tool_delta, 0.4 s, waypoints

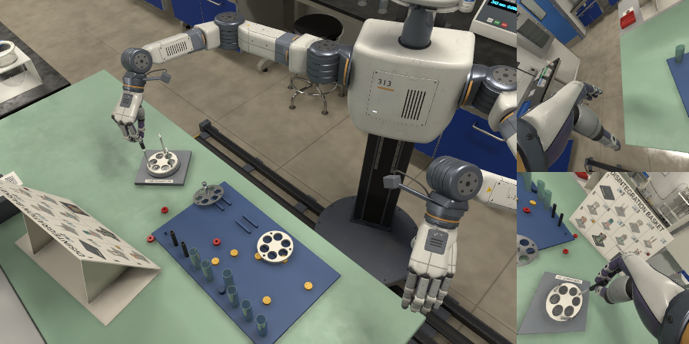R -405 843 930, 1 100 -3, -37 -3 -93, 3, tips 15 38 124, 25 56 126, 7 56 125, -9 41 58, -21 38 54. L 265 778 407, 0 100 0, 36 0 93, 96, tips 15 12 123, 21 -106 124, 4 -106 125, -13 -107 122, -28 -104 102. Base. Camera 1008, -4 74 67, 100 6 0

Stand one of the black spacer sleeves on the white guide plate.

R500500507500500500497t501508497i498495498m499497499r500500500l501500500 L500500500 B500500500
